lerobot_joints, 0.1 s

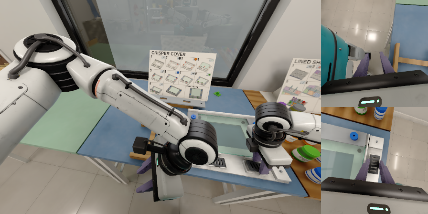R joints 78 71 -91 130 -104 108 -24, 292 -377 49, -16 -38 -91, -99 12 12, 35. L joints 102 -3 -103 115 112 -97 33, 226 64 94, -7 49 -87, 99 14 0, 38. Torso joints 375. Base. Camera 151 2 497, 71 2 -71, 2 -100 0
{"right_j1.pos": 77.8, "right_j2.pos": 70.7, "right_j3.pos": -90.7, "right_j4.pos": 130.3, "right_j5.pos": -104.2, "right_j6.pos": 107.5, "right_j7.pos": -24.4, "right_grip.pos": 27, "left_j1.pos": 101.8, "left_j2.pos": -3.4, "left_j3.pos": -103.5, "left_j4.pos": 114.8, "left_j5.pos": 111.5, "left_j6.pos": -97.3, "left_j7.pos": 32.8, "left_grip.pos": 30, "t1.pos": 375.2, "forward.pos": 0.0, "left.pos": 0.0, "turn_left.pos": 0.0}

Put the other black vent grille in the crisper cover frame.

{"right_j1.pos": 77.2, "right_j2.pos": 71.2, "right_j3.pos": -90.7, "right_j4.pos": 129.6, "right_j5.pos": -104.2, "right_j6.pos": 106.2, "right_j7.pos": -25.8, "right_grip.pos": 0, "left_j1.pos": 101.8, "left_j2.pos": -3.4, "left_j3.pos": -103.5, "left_j4.pos": 114.8, "left_j5.pos": 111.5, "left_j6.pos": -97.3, "left_j7.pos": 32.8, "left_grip.pos": 30, "t1.pos": 375.2, "forward.pos": -0.1, "left.pos": 0.0, "turn_left.pos": 0.0}
